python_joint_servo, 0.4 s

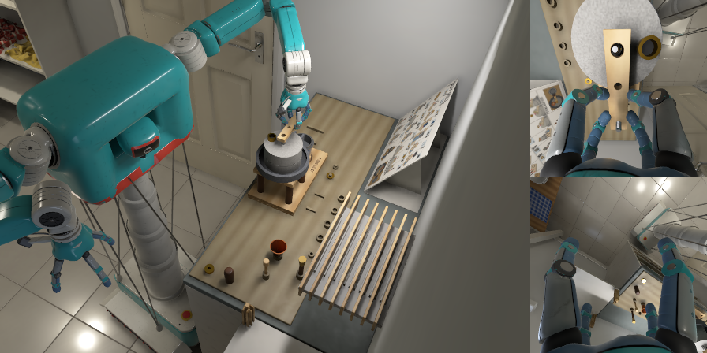R joints 65 91 -38 124 -67 104 144, 328 -360 372, 0 0 -100, 0 100 0, 126, tips 0 -73 123, 72 0 123, 0 72 123, -72 0 123. L joints 90 95 -89 123 -78 78 -82, 363 384 274, 1 0 -100, -59 -81 -1, 34, tips 0 23 123, 25 0 122, 0 -24 122, -24 0 122. Torso joints 591. Base. Camera 952 -543 1279, -39 52 -76, 79 61 1
right.servo_j([1.143, 1.594, -0.656, 2.164, -1.173, 1.812, 2.506])
right.gripper.move(0.126)
right.move_thumb(0.000, -0.073, 0.123)
right.move_index(0.072, 0.000, 0.123)
right.move_middle(0.000, 0.072, 0.123)
right.move_ring(-0.072, 0.000, 0.123)
left.servo_j([1.575, 1.656, -1.554, 2.142, -1.353, 1.364, -1.427])
left.gripper.move(0.034)
left.move_thumb(0.000, 0.023, 0.123)
left.move_index(0.025, 0.000, 0.122)
left.move_middle(0.000, -0.024, 0.122)
left.move_ring(-0.024, 0.000, 0.122)
torso.move(0.591)
base.move(0.000, 0.000, 0.000)

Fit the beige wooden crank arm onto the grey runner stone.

left.servo_j([1.553, 1.649, -1.561, 2.147, -1.374, 1.339, -1.420])
left.gripper.move(0.019)
left.move_thumb(0.000, 0.013, 0.118)
left.move_index(0.009, 0.000, 0.116)
left.move_middle(0.002, -0.009, 0.116)
left.move_ring(-0.010, 0.000, 0.117)
